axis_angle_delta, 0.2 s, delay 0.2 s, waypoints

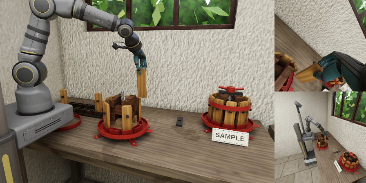R 350 -371 309, -6 -12 -99, 97 -22 -3, 9, tips 13 28 104, 20 49 105, 6 49 105. Base. Camera -474 -676 444, 90 35 -26, 37 -93 0

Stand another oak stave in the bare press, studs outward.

position: -0.3 -1.7 -3.8; rotation: 0.07 -0.05 -1.00 24.1; gripper: 0.0; thumb: 0.2 2.0 -0.8; index: -0.2 -1.0 -0.4; middle: -0.1 -1.0 -0.5
base: 0.0 0.0 0.0
